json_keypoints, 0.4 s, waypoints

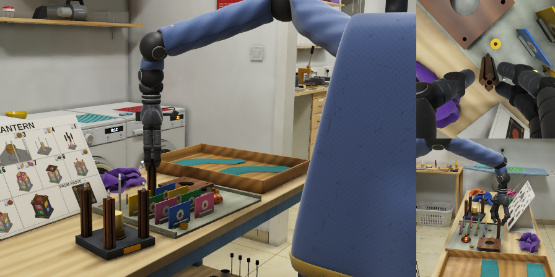R 844 -209 130, -1 -1 -100, -70 72 0, 29, tips 0 -26 177, 15 25 178, -15 25 178. Camera -242 975 506, 58 -79 -19, -80 -59 2
{"arm": {"points": [844.3, -208.2, 249.9, 860.5, -226.6, 129.9, 826.6, -191.6, 129.9], "thumb": [0.0, -26.2, 176.6], "index": [15.2, 25.1, 178.1], "middle": [-15.2, 25.0, 177.7]}}

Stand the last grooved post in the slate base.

{"arm": {"points": [844.7, -207.2, 249.6, 857.9, -222.3, 129.6, 829.7, -193.7, 129.6], "thumb": [0.0, -21.2, 176.6], "index": [15.2, 20.1, 178.1], "middle": [-15.2, 21.0, 177.7]}}
